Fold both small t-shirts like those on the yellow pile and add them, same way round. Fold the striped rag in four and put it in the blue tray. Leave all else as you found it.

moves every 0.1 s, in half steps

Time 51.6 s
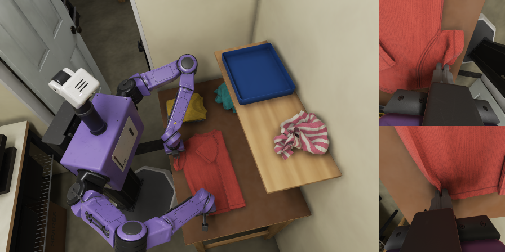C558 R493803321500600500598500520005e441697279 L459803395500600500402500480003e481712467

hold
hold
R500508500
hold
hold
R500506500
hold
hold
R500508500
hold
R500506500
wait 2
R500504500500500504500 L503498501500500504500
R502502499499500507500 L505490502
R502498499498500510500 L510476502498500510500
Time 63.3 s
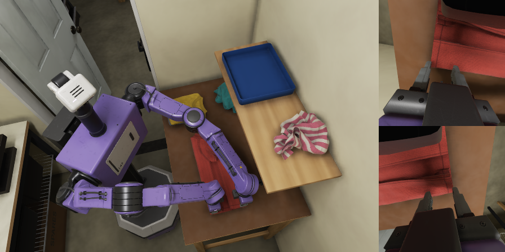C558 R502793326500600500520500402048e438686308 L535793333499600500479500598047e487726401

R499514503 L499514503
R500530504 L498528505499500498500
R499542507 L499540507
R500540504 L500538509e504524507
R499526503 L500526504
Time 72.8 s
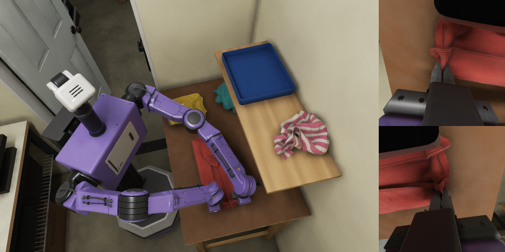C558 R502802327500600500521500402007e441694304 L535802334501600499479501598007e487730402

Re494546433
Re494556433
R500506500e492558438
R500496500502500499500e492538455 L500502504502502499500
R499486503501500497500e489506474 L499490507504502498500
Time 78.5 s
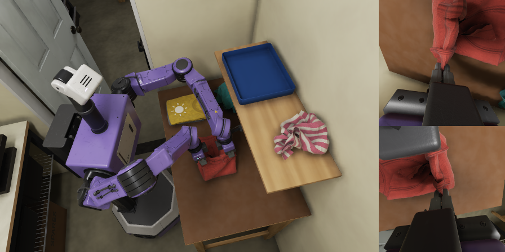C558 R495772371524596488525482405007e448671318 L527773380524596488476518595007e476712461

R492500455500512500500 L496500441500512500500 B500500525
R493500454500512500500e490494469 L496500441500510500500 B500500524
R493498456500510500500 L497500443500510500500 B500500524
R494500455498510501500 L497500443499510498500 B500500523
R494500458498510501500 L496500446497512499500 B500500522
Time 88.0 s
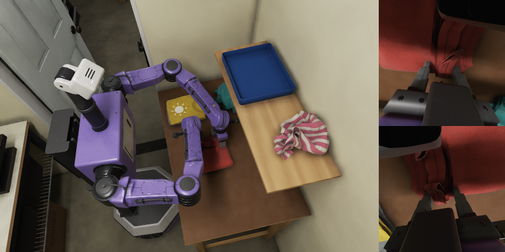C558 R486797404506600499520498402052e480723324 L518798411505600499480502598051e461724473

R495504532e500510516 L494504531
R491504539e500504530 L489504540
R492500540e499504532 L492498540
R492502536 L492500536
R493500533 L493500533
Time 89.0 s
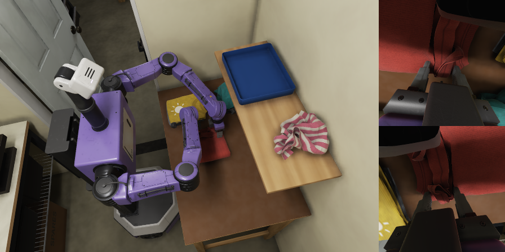C558 R482798419505600500520499402052e479724337 L515798426504600501480500598051e456723484

R492500536 L491502534
R492500536 L494500535
R493498533 L493498533
R494494531 L494492531
R496482522 L495482521
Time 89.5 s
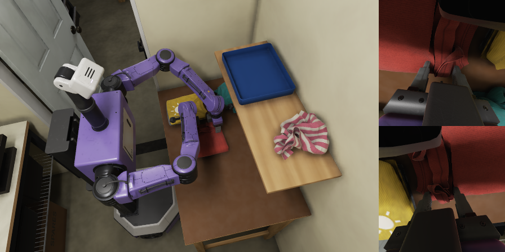C558 R481798428505600500520499402052e478725345 L513798435505600501480500598051e452722490

R498472513 L498472513
R499466507e500488500 L499466507
R498466505 L499466507
R500476504 L497478504
L499488503
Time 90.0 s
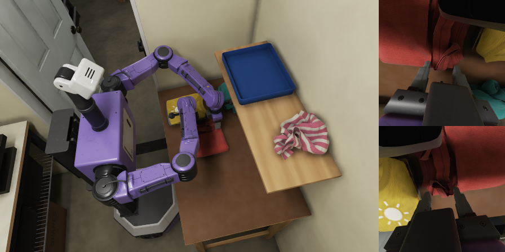C558 R481791430506600501520500402052e477722346 L513791436505600501480500598051e451719492

hold
hold
hold
R502500490503500501490 L500500491502500499490
R504500482505498502471 L500500484504498500471e512502484
R510502468506496503500 L501502472507496501500e520504474
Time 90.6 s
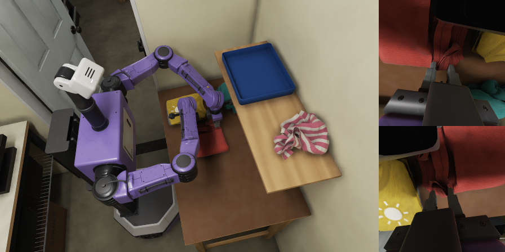C558 R481791429505600502520501402023e478722344 L513791435505600502480499598022e451718491

R511502458509494504484 L502502465509494504484
R515504451510494506500e512514433 L502502461509494504500
R513504452510494506500e509516432 L502504461509494504500
R510518463506496503500e504524448 L502516470508496502500
R504530478504498503495 L500530479505498502495
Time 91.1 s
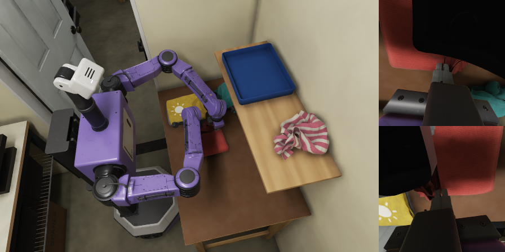C558 R484792419501600509524509403004e480725331 L513792427502600509476492597003e457718482

R501536488 L502536490
R500532496500500500500 L499532494
R501518497 L501520497
L499508498
hold
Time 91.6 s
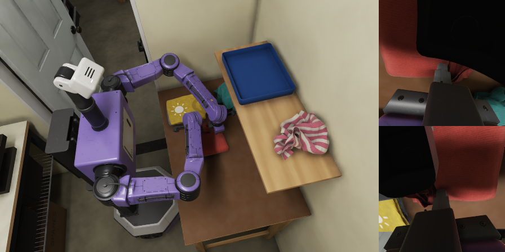C558 R484798417501600510524509403000e480728329 L514798426501600510476491597000e458721480

hold
hold
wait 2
R500502500
L500502500
L500504500
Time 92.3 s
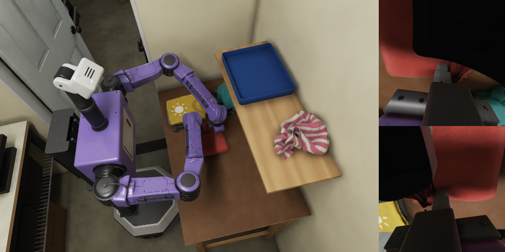C558 R484798417501600510524509403000e480728329 L514798426501600510476491597000e458721480

hold
L500504500
R500502500 L500504500
L500504500
L500504500
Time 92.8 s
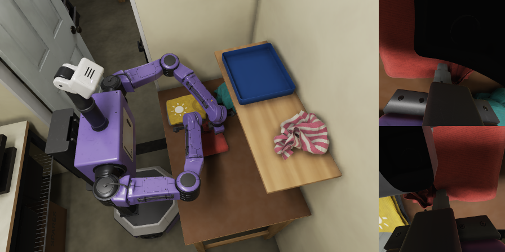C558 R484799417501600510524509403000e480728329 L514799426501600510476491597000e458721480

R500502500500500500518 L500504500500500500518
hold
hold
R500498500 L500498500
R500498500500500500514 L500496500500500500514
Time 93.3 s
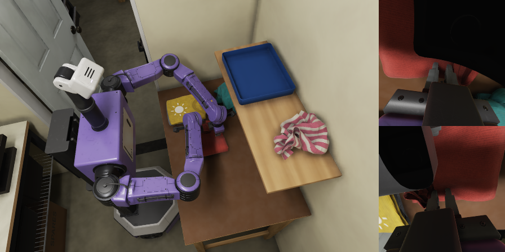C558 R484799417501600510524509403031e480728329 L514800426501600510476491597030e458721480

hold
R500502500 L500502500
R500504500 L500504500
R500504500500500500514 L500506500500500500514
R500504500 L500504500
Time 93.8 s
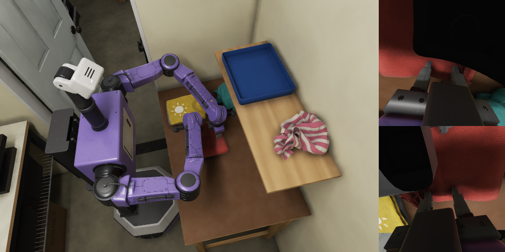C558 R484799417501600510524509403046e480728329 L514800426501600510476491597046e458721480

L500506500
hold
R500500500500500500516 L500504500500498500516
hold
R500502500
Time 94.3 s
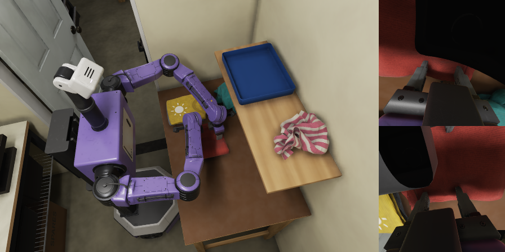C558 R484799417501600510524509403062e480728330 L514800426501600509475491596061e458721480

L500504500500500500500
R500504500500500500516 L500504500500500500516
R500502500
hold
hold
R500502500500500500516 L500502500501500502517
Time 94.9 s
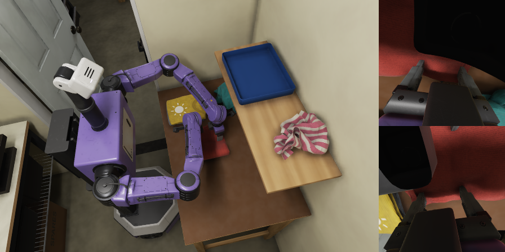C558 R484799417501600509524509403078e480728330 L514800426502600509475492596077e458721480

L500504500
hold
hold
L500504500
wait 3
R502498499
R502490499e501492497 L500506500e500498496
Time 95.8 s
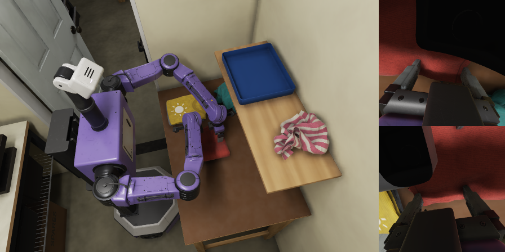C558 R484799417502600509524508403094e480728330 L514800426501600509475492596094e458721480

R502482499e500482496 Le502494495
R500474500e499474498 Le503488494
R501466502e500466500 Le502484492
R501462502e500462500 Le504482491
R501456502e500458500 Le502484492
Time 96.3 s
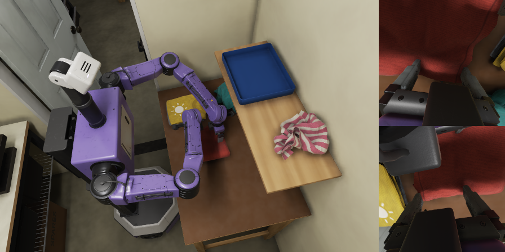C558 R484792417501600509524509403094e480722330 L514800426501600509475492597094e459718479

R500452500e501454497 Le502482490
R502450499e501452497 Le502482487
R502450499e499450498 L500506500502500499500e502480487
R502452499e500450500 Le502478487
R500454500e500454500 Le502480487
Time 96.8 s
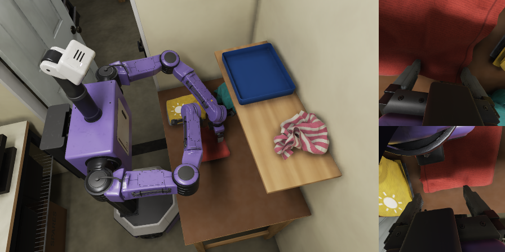C558 R484782417501600509524509403094e480711330 L514800426502600509475492597094e459714477

R500458500e500458500 Le502482487
R500462500e500462500 Le501484488
R502468499e500466500 Le500484487
R500476500e500472500 L500504500e500486487
R500484500e499480498
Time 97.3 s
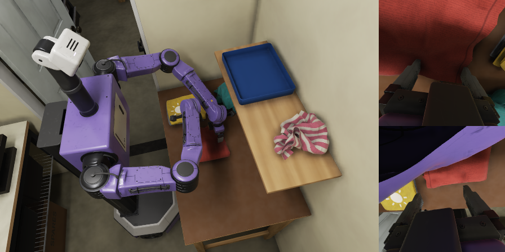C558 R484773417501600509524509403094e480703330 L514800426502600509475492597094e459709475

hold
hold
L498504501
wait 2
R496502488498492501500 L499498498499500503500
R491506475496484500490 L498490496496500502500
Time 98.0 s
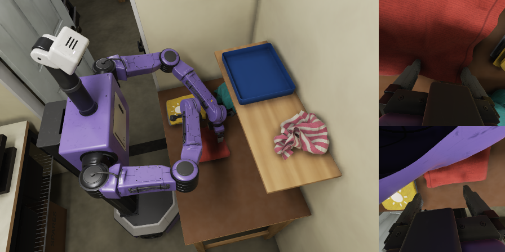C558 R484773417501600509525509404094e480702330 L514800426502600508475492597094e459709475

R485510458491474500500 L497480495492500502500
R481512447488466499495 L497472495490500503500
R476514442487460498500e499506469 L496470493490496503500
R473516442489458497500 L495474491492490502500
R472520447492460493500 L492484489494480501500
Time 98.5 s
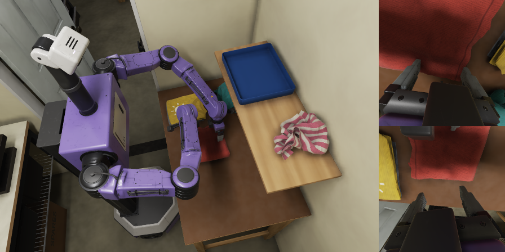C558 R479776406501600502549501413079e480702323 L513794425500600502473498596094e458706478

R470524448494460489494 L489492488498474501500
R470524452495460487500 L490498490500470500500e502498499
R470524452497460486500 L490498490500468500500
R470524452497460486500e493514465 L490498490500468500500
R470526452497460486493e492514464 L490496490500468500500
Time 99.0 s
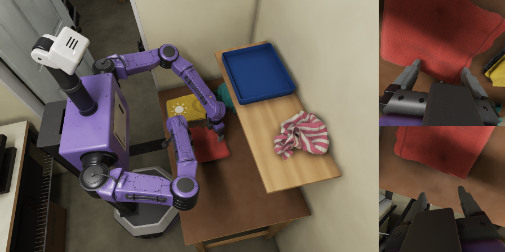C558 R473781395511599500574492433073e479704315 L511793422500600501452499588094e458705478

R468526453495458487500e491516466 L489498488500468500500
R468526453497458486500e490512464 L489500488500468500500
R468524453497460486500e489512463 L490500490500468500500
R469524455497460486494e489510463 L490498490500468500500
R469522460496462484500e489514472 L490498490500468500500
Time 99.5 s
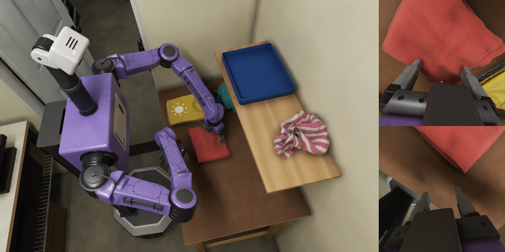C558 R466787384521598503590482460060e477707306 L508793420500600501431499573094e459704477

R468522470495462482500e492514486 L490498490500466500500
R467522481492468477500e499518512 L490500490500464500500
R466522496492470472500e505522538 L489498492500462500500
R466522504492472468500e507528555 L489500492500462500500
R465520507491472466500e505534561 L490500494500460500500
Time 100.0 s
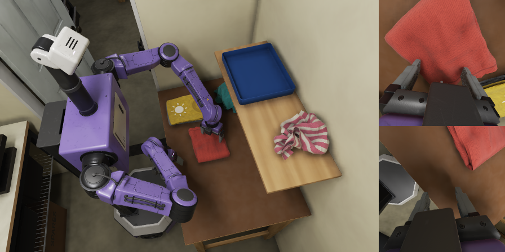C558 R459792380538592506592463485060e477711309 L506793417500600501414499551094e459702477

R465518507491474466500 L491500491500460500500
R464518505492474468500 L490498490500460500500
R465518507492474468500 L490498490500462500500e500496500
R465518507492474468500 L488500490500462500500
R466518504492478468500 L489502492500460500500
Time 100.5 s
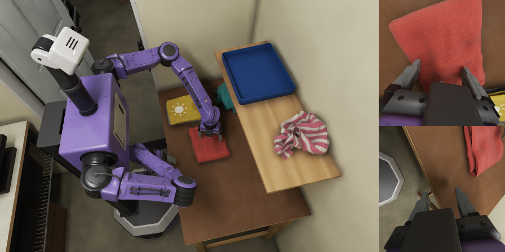C558 R451796382559580510580441506060e476720323 L504793415500600500402500522094e460701476

R465518503495482469500 L490502494500460500500
R465520498499490469500e460574523 L492502493500458500500
R464520496505496470500e451582506 L492502493500458500500
R466520496506498469500 L493504495501456502500
R468520495506500472500 L491504496500458500500e500500500
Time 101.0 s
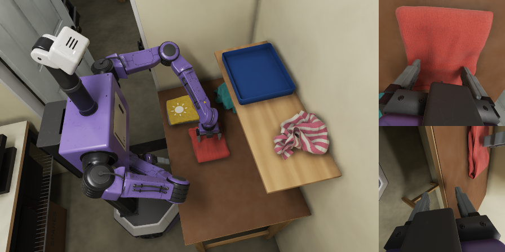C558 R443800382575564515563423512060e467736328 L502794414500600500401500489094e461698475

R472516494505500475500 L494504497500464500500
R478512496504500482500 L494504497500474500500
R486506499503500489500 L497502499500486500500
L499500498500494500500
hold
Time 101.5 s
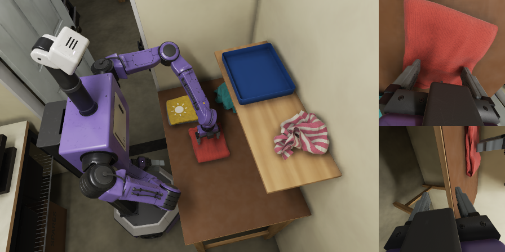C558 R438803381583553517552415510060e457747325 L501794413500600500405500470094e461698474

hold
hold
L504518495500510500500
L508532489500516500500
L506532490500516500500
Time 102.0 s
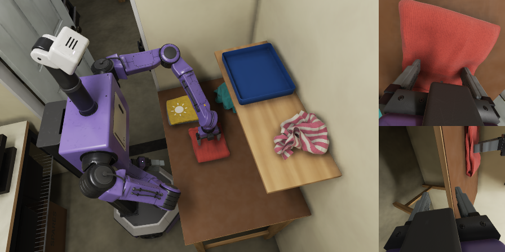C558 R439803381583553517552415510060e458747325 L502798412499600500403500476094e461700473

hold
hold
hold
hold
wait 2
L500502500
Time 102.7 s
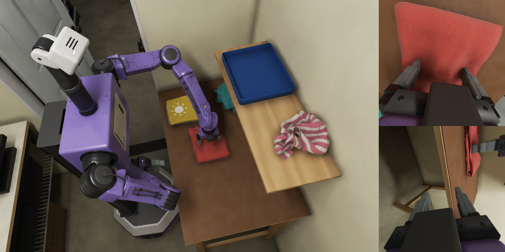C558 R439803381583553517553416510060e458747325 L502799412500600500402500478094e461701472

L500504500
L500506500
L500506500
L500506500
hold
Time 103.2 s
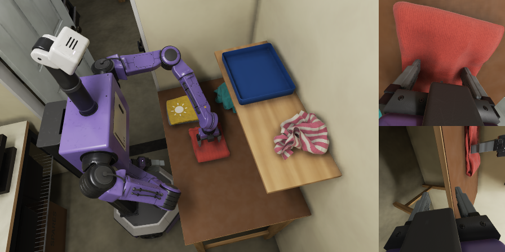C558 R439803381583553517553415510060e458747325 L502800412500600500402500478094e461702471

L500504500
L500506500
hold
hold
hold
L499502498500502500500
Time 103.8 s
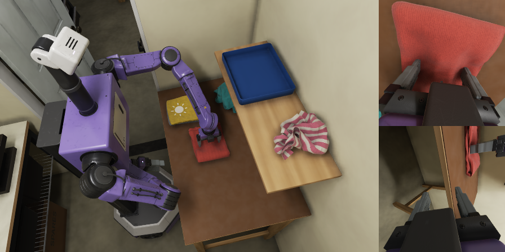C558 R439803381583553517553415510060e458747325 L502800412500600500402500478094e461702471

L496502493500508500500
L493504483500518500500
L489504472499528498500
L486504465499536498500
L483502459499538498500
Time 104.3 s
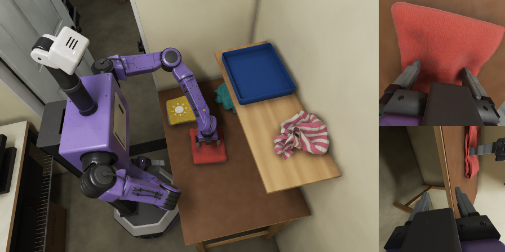C558 R439803381583553517553415510060e458747325 L500800407500600500400500496094e462703469

L481504460500540500500
L481504460500540500500
L480504463500540500500
L478504467499540498500
L474504473499540498500
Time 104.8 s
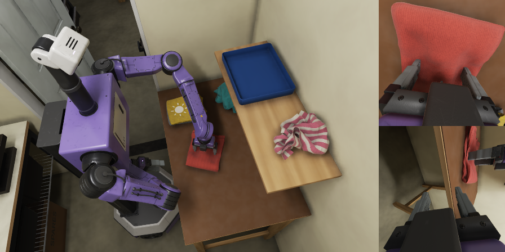C558 R439803381583553517553415510060e458747325 L496800399500600500403500526094e463703464

L473504478500540500500
L472504481500540500500
L472504481500540500500
L472504481500540500500
L472504481500540500500
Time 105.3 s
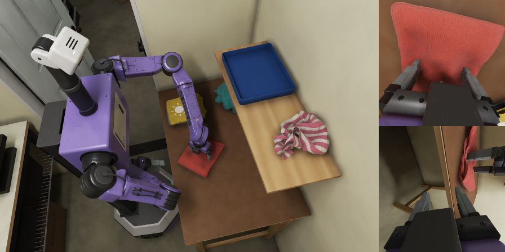C558 R439803381583553517553415510060e458747325 L490800395500600500416500554094e464703462

L470504482500540500500
L470504482500540500500
L470504482498540501500
L467504481498540501500
L464504483497540499500
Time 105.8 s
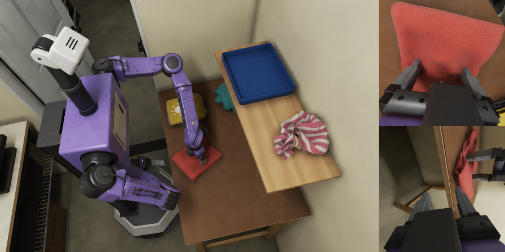C558 R439803381583553517553415510060e458747325 L484800391500600500436500577094e464703461

L456504485499540498500
L451504485500540500500
L448504487500540500500
L446504488498540501500
L446504488498538501500
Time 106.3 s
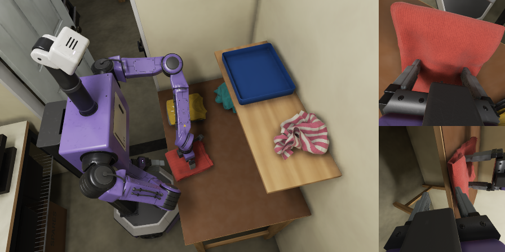C558 R439803381583553517553415510060e458747325 L473800388501600500462500593094e465702459

L449504489500536500500
L456504490500530500500
L467504493500522500500
L482504496498512501500
hold
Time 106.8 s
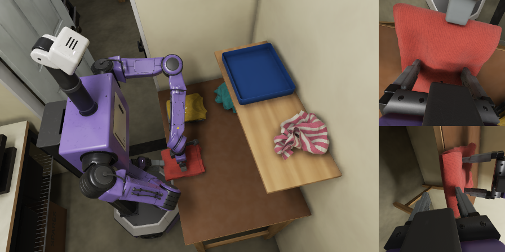C558 R439803381583553517553415510060e458747325 L466800386501600501479500598094e465701458

hold
hold
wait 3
R512492501499500498500
R524484503
R534484504
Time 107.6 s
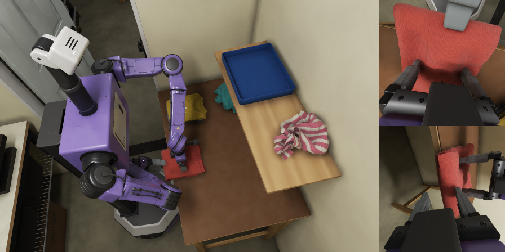C558 R441801382583553517552415510060e459746325 L466800386501600500480500598094e465701458

R537490505
R538496507 L498504501
R538498507
R527500504
R513500502
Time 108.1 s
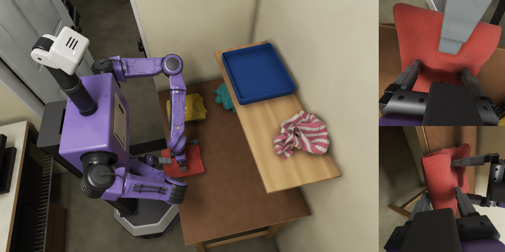C558 R449801383583553517552415510060e465738328 L466800387500600500480500598094e465701458

hold
hold
hold
hold
R500500500499498498470
hold
